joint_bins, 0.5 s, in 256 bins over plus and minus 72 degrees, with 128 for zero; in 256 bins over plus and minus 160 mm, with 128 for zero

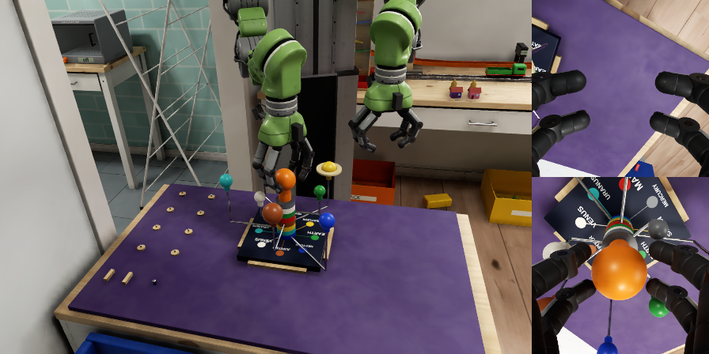R joints -5 -14 48 77 122 145 3, 462 -165 958, 0 0 -100, -56 83 0, 46, tips 18 -31 147, 18 31 146, -18 31 146, -18 -31 147. L joints -23 -19 50 85 112 157 51, 407 60 982, 0 0 -100, -11 99 0, 50, tips 19 33 132, 18 -33 132, -18 -33 132, -18 33 132. Torso joints 829. Base. Camera 1193 -239 1408, -85 4 -52, 8 99 -6

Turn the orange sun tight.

128 119 145 114 136 118 30 94 128 128 128 128 128 128 128 128 128 128 128 128 128 128 128 128 128 128 128 102 128 128 128 128 128 128 128 128 128 128 128 128 128 128 128 128
